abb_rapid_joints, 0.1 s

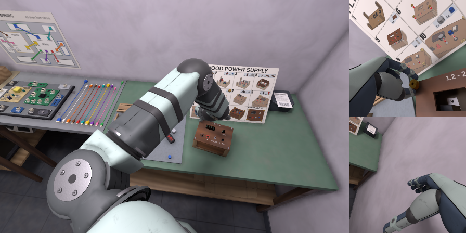R joints 166 -1 -85 100 -79 -37 -11, 332 -454 549, 0 0 -100, 100 0 0, 81, tips 13 -10 103, 18 89 104, 3 90 105, -11 90 102. L joints 104 6 13 80 42 6 40, 573 305 92, 1 3 -100, -60 -80 -3, 1, tips 3 -29 104, 24 -48 106, 6 -38 59, -9 -35 52. Torso joints 838. Base. Head 43 52. Camera 109 51 764, 45 42 -79, 69 -73 0
T_ROB_R: MoveAbsJ [165.6,-1.3,-85.3,100.1,-78.6,-37.2,-10.9], vmax, fine, tool0;
T_ROB_R: g_MoveTo 80.6;
T_ROB_R: Set_thumb [12.5,-10.3,103.3];
T_ROB_R: Set_index [17.8,89.0,104.3];
T_ROB_R: Set_middle [3.3,89.6,105.3];
T_ROB_R: Set_ring [-10.5,89.9,102.2];
T_ROB_L: MoveAbsJ [103.5,5.6,13.2,80.1,42.2,5.8,40.4], vmax, fine, tool0;
T_ROB_L: g_MoveTo 1.0;
T_ROB_L: Set_thumb [3.1,-29.1,104.2];
T_ROB_L: Set_index [24.4,-47.7,105.8];
T_ROB_L: Set_middle [5.5,-37.6,58.7];
T_ROB_L: Set_ring [-8.6,-34.8,52.0];
Set_torso [837.8];
Set_base [0.0,0.0,0.0];
Set_head [43.3,51.9];

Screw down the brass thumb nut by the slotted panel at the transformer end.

T_ROB_L: g_MoveTo 6.5;
T_ROB_L: Set_thumb [4.1,-24.1,104.2];
T_ROB_L: Set_index [23.4,-52.7,105.8];
T_ROB_L: Set_middle [5.5,-37.6,58.3];
T_ROB_L: Set_ring [-8.6,-34.9,51.3];
